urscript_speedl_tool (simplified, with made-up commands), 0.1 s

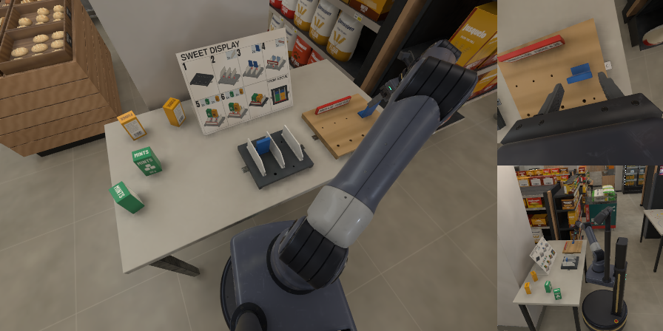R 499 542 621, -14 95 29, 91 0 42, 69. Base. Head -9 58. Camera 1505, 0 85 52, 100 0 0

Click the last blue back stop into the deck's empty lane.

speedl(in_tool([0.012, -0.003, 0.045, 0.00, 0.00, 0.00]), a=5)
rq_move(96)
set_base([0.000, 0.000, 0.00])
set_head([0.00, 0.00])
